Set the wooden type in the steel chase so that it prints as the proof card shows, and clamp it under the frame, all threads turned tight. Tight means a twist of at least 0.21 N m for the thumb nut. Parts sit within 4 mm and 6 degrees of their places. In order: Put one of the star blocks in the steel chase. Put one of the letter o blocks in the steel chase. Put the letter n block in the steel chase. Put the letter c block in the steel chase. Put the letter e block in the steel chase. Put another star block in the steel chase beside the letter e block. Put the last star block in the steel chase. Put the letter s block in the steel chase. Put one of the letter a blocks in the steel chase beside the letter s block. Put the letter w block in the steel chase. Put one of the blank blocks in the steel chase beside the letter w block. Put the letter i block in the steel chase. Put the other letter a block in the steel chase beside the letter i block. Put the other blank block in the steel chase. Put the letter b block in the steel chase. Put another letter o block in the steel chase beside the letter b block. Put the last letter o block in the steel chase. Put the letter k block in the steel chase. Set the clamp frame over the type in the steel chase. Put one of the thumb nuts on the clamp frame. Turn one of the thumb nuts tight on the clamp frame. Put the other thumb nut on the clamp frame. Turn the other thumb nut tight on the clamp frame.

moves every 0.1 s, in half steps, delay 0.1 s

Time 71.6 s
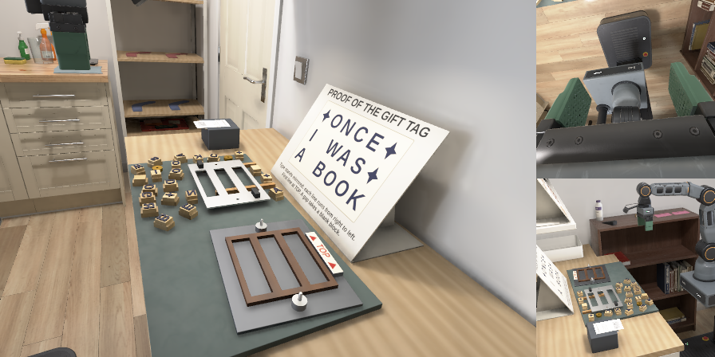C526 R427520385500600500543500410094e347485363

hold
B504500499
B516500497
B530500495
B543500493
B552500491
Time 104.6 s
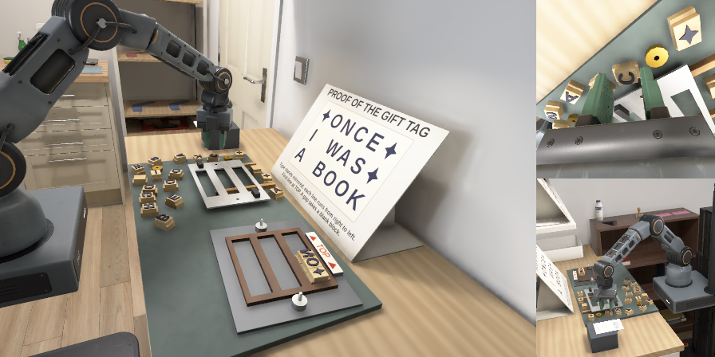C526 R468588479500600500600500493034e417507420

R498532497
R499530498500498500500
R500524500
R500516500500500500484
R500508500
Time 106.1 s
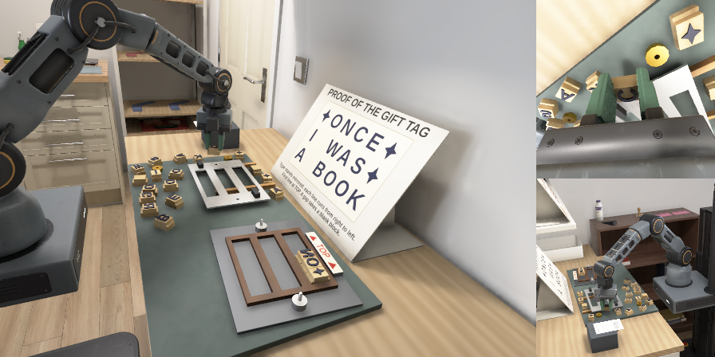C526 R470587476500600500600500497027e417504417

R557492395500490500500
R565498381498488501500
R566500379497488499500
R567498376499488498500
R567496376500488500500
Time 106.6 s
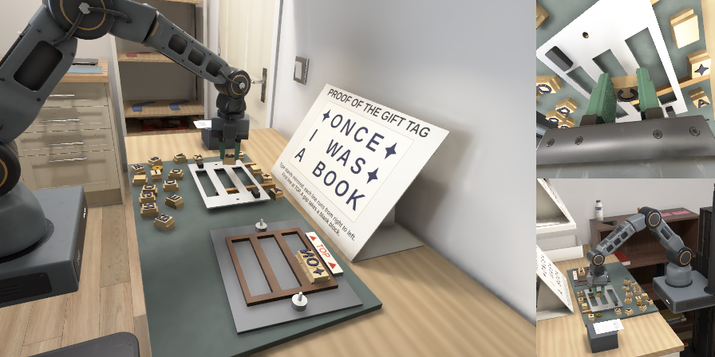C526 R485585446500600500600500508027e422500403

R568494378500488500500
R570496377499488498500
R567496376499490498500
R567496376497490499500
R568498378497488499500
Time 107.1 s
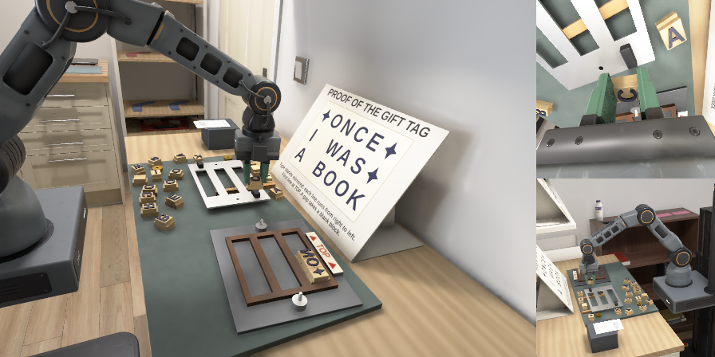C526 R503583413500600501598500518027e429502391

R570498377499488498500
R566500379500488500500
R561500386500488500500
R548502412499492498500
R533506442499496498500
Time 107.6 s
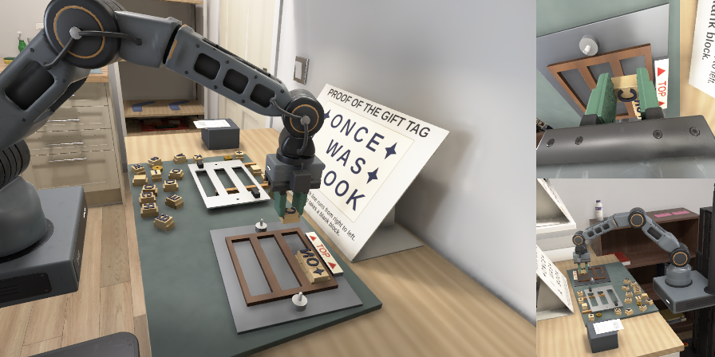C526 R519583384500600500596500528027e439509381

R516514472
R505522493
R500516500
R501506502500498500500
hold
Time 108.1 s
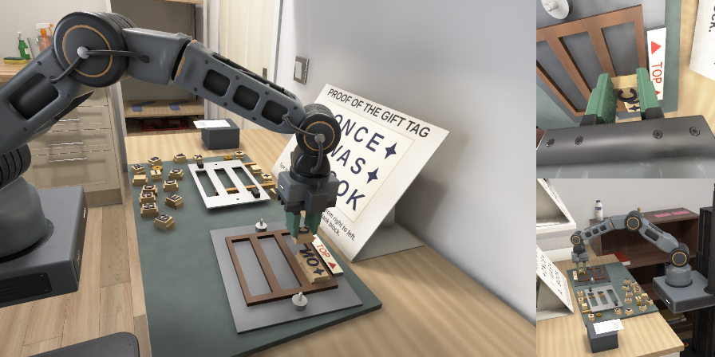C526 R524586376500600500595500530027e442514377

R500500500500500500500
R498500501
R498506501
R501516502
R500522500
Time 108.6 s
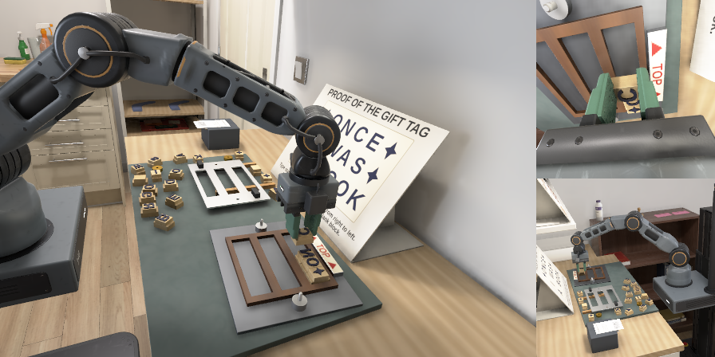C526 R524588376500600500595500531027e443514377

R500522500
R499520498
R501520497
R501518497
R500514500500500500510
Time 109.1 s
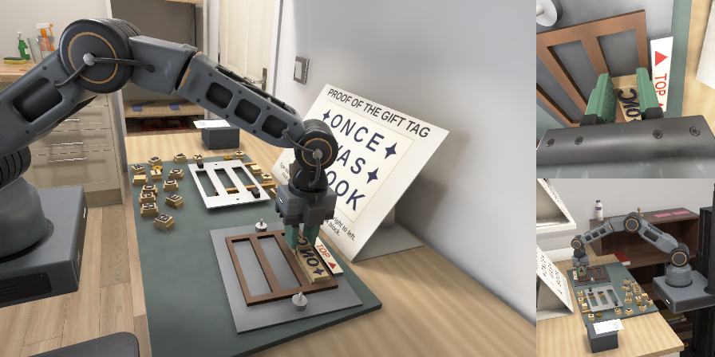C526 R524594375500600500595500531027e444516377

R500508500500500500507
hold
hold
hold
hold
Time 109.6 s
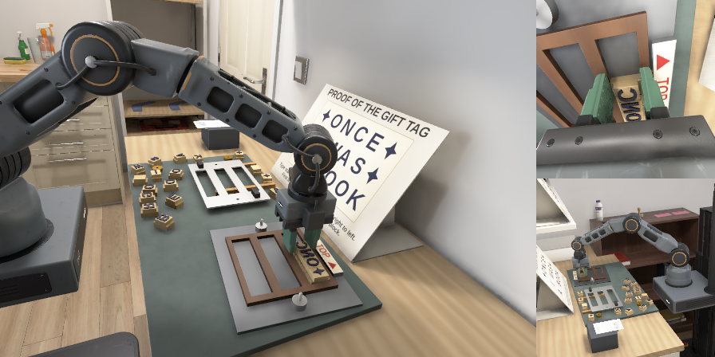C526 R524595375500600500595500531034e444516377

R500496500
R500478500
R498460501500502500500
R483464510500506500500
R462480522500514500500
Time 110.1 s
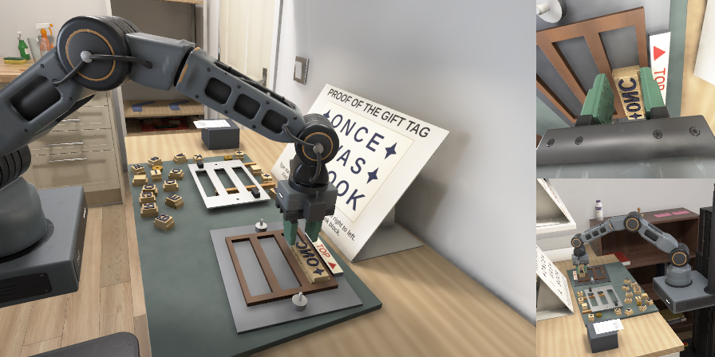C526 R523589376500600500596500529034e443515377

R431486540500524500500
R407486554498534501500
R392486560498538501500
R390488561500540500500
R390490561501540502500
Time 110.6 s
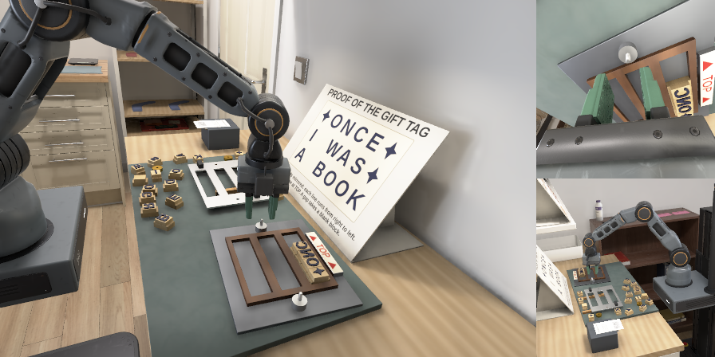C526 R498585390501600499600499499034e423497383

R391492563501540502500
R389496564501540502500
R388498562501540502500
R390498561501538502500
R398500559501536502500
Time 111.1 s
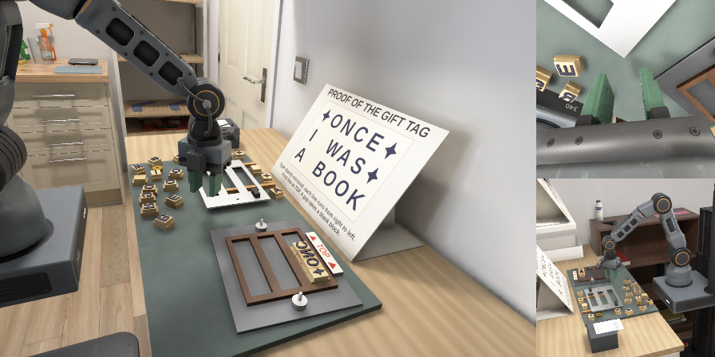C526 R468584407501600500593499463034e402487385

R420504546501530502500
R448508530501520502500
R476516514
R491522505
R500516500
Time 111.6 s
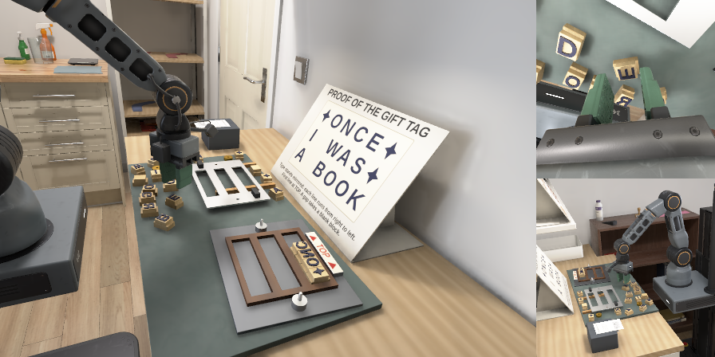C526 R456588414500600500586500449034e396486386

R500504500500500500500
R500500500
hold
hold
hold
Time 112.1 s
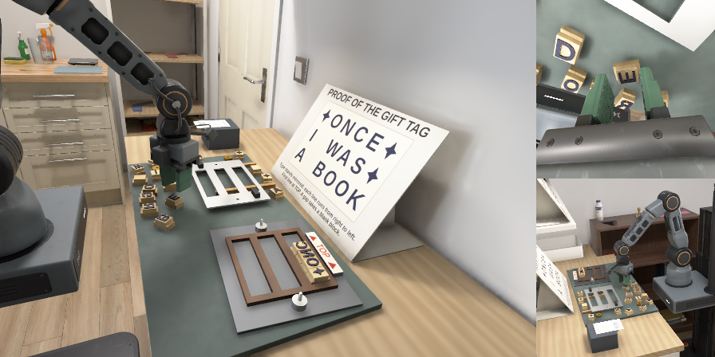C526 R456589414500600500586500449034e396486386

R502512499
R502524499
R500532500
R500530500
R500524500
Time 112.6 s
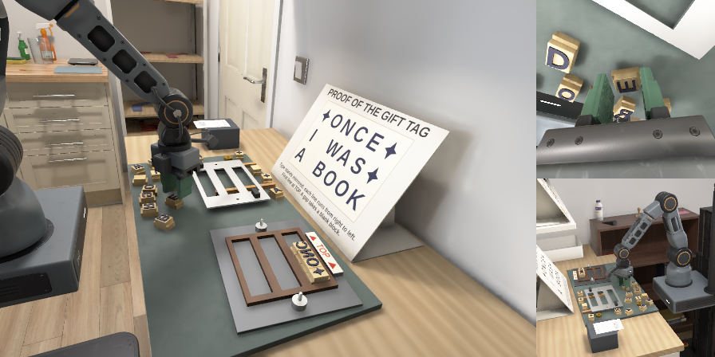C526 R456594414500600500586500449034e399487387

R499516498500500500484
R500508500
R500502500
hold
hold
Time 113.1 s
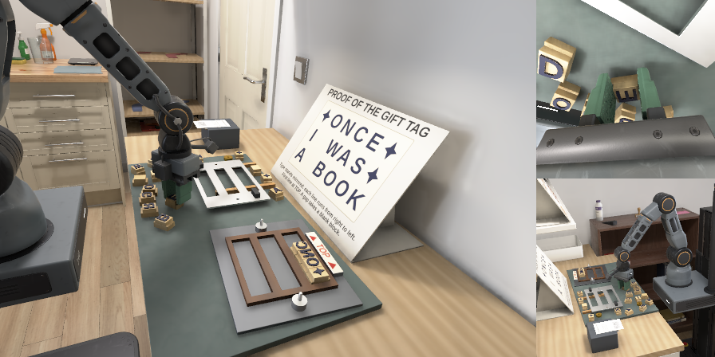C526 R456597414500600500586500449028e402488388

hold
R500496500
R500470500
R503446498
R518446492500494500500
R538460482500486500500
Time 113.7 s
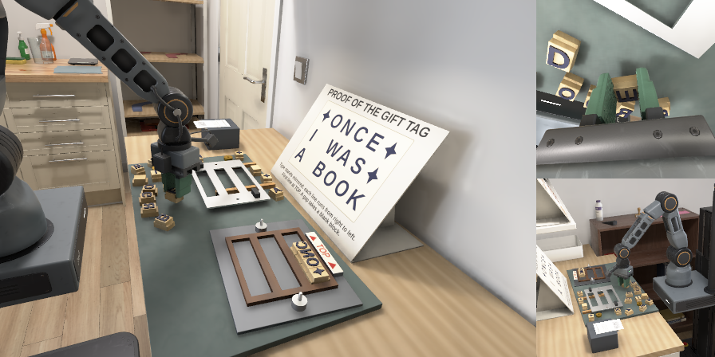C526 R456589414500600500586500449027e397486386

R567480468498476501500
R590494455498466501500
R604500449500462500500
R606498448500462500500
R608494447499460498500
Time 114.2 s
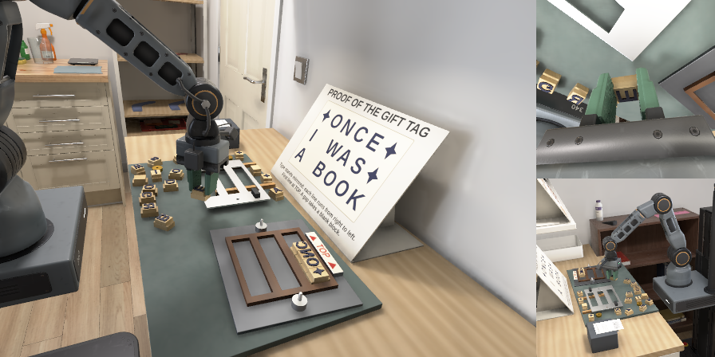C526 R475585405499600500596501471027e407489386

R608494447499460498500
R606494448501460497500
R606496448501460497500
R607498450499462498500
R602500453499464498500
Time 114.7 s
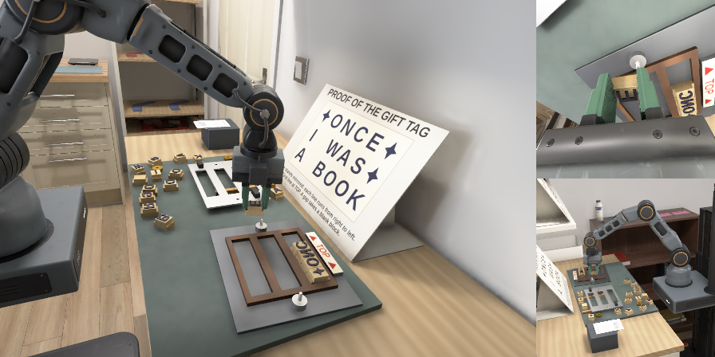C526 R504583390500600500600500508027e427499383

R577502462499472498500
R550506475499480498500
R524514489
R508522498
R500516500
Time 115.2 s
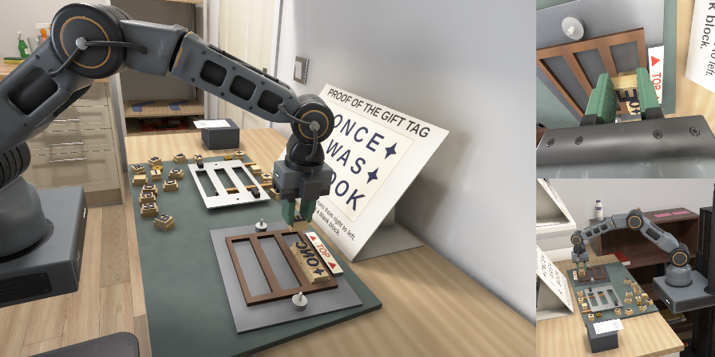C526 R522584381500600499595500530027e441511380

hold
hold
hold
R501508502
R501518502500498500500
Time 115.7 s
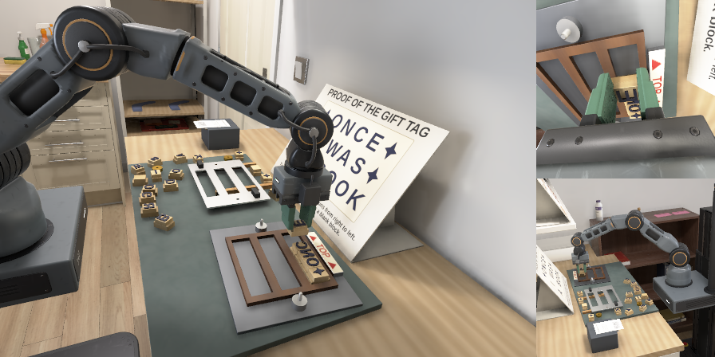C526 R522587382501600499595500530027e441512380

R500522500
R499522498
R501520497
R501520497
R502518499
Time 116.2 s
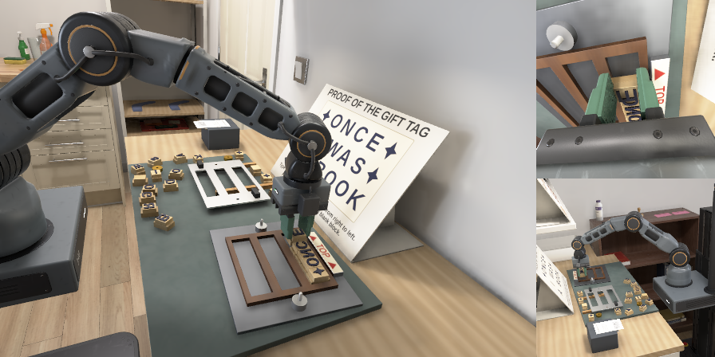C526 R522593381500600499595500531027e443514380

R500514500500500500510
R500508500500500500507
hold
hold
hold
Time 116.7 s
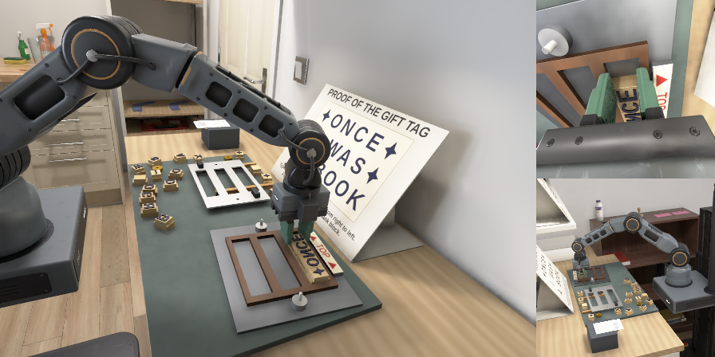C526 R522595381500600499595500531033e443515380

hold
R500496500
R500478500
R499460503500502500500
R493466520500510500500
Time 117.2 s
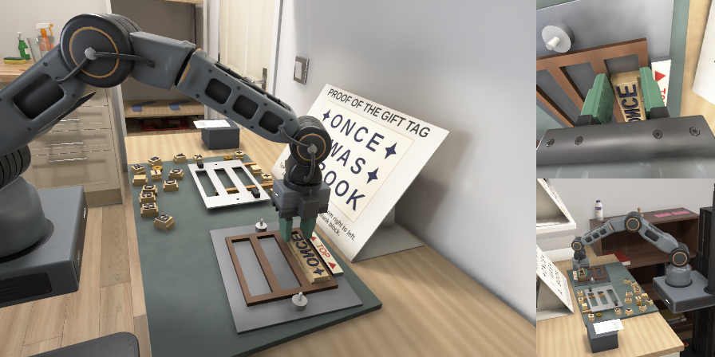C526 R522590381500600499595500530034e442513380

R487482545500520500500
R476490579500534500500
R466490610500548500500
R461490624501554502500
R462490626501556502500
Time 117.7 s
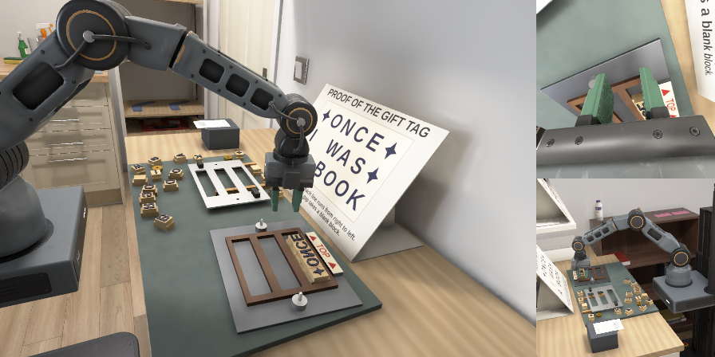C526 R515587404500600499600500496034e437508389

R461492624500556500500
R460492627500558500500
R460494627500558500500
R462496626503556501500
R462496626503556501500
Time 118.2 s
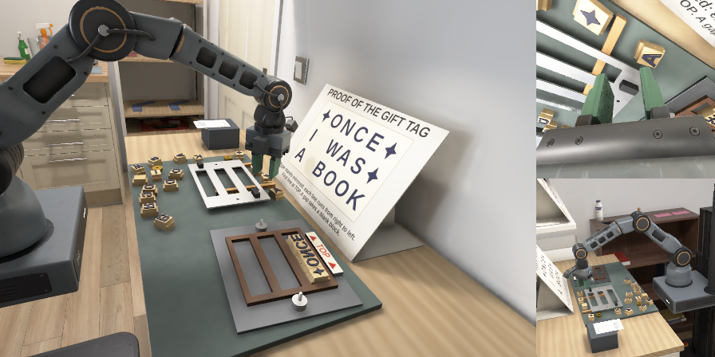C526 R504585439500600500584500446034e432509404

R461498624500556500500
R461500624500558500500
R462500626502558499500
R462500626502556499500
R462502619501552502500
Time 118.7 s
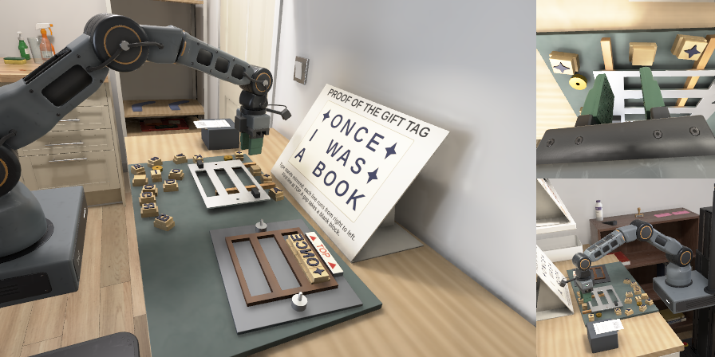C526 R494584473500600500545499411034e430517420

R471504590501540502500
R482506557502528499500
R493514527502514499500
R498520508
R502516499
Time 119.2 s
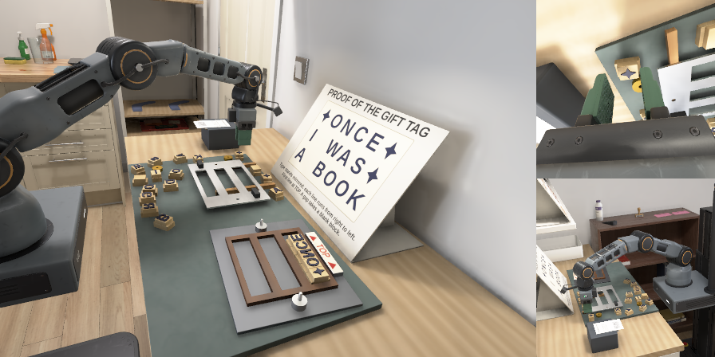C526 R489587487500600500524500403034e430526428

hold
R502500499
hold
R500502500
R499512498500502500500
R498524497
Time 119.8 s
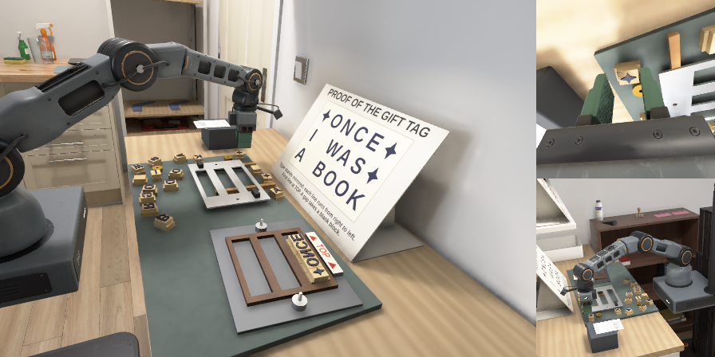C526 R489588487500600500524500403034e430526428

R498530497
R499530498
R500524500
R500516500500500500484
R500508500
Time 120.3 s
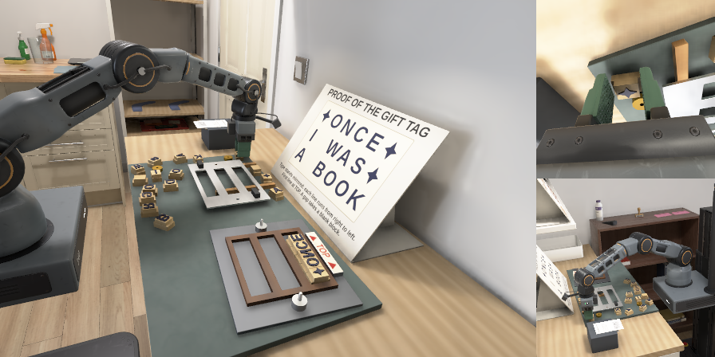C526 R489596486500600500523500403034e431527428

hold
hold
hold
hold
R500494500
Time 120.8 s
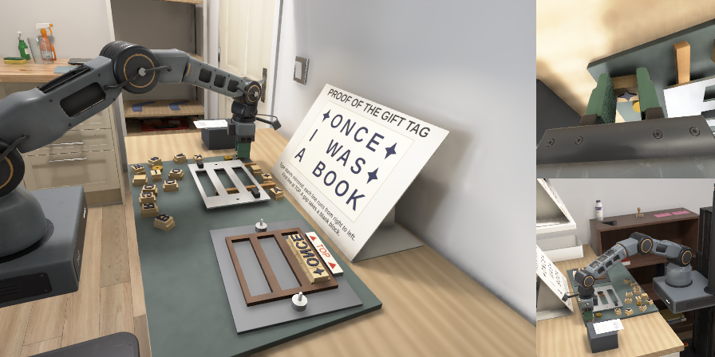C526 R489596486500600500523500403027e431528428

R500470500
R502446496
R508444477500490500500
R516458452500478500500
R527478415498460501500
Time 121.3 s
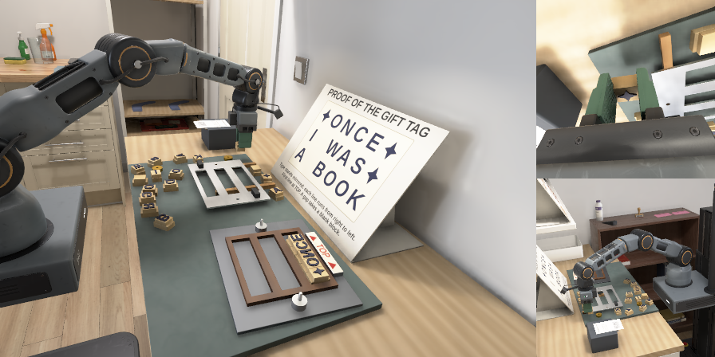C526 R491585481500600500531500405027e430522424

R537492384498444501500
R541498368500438500500
R541498363500436500500
R541498363500434500500
R544496364498434501500
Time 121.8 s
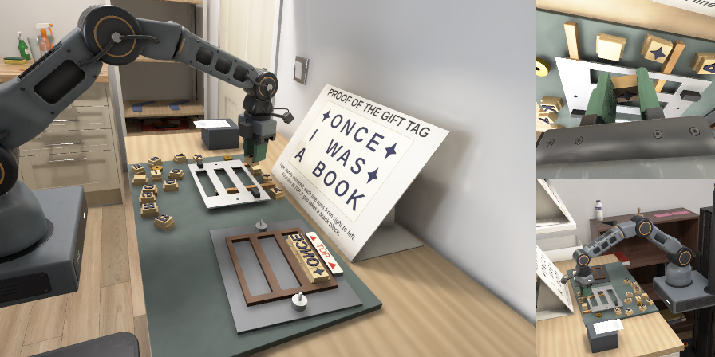C526 R501584447500600501577500437027e431509407

R544494364498434501500
R544494364499434498500
R542494365499434498500
R542496365500434500500
R542498365500436500500
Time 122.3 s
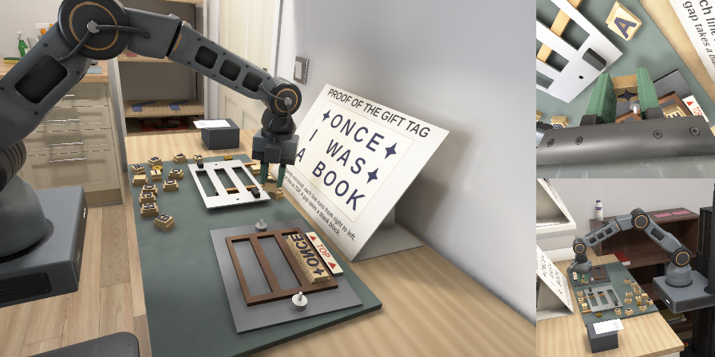C526 R513583410500600500600500493027e435507391

R541500372499440498500
R531502401499452498500
R520506435497468499500
R510514469498484501500
R502520492500494500500
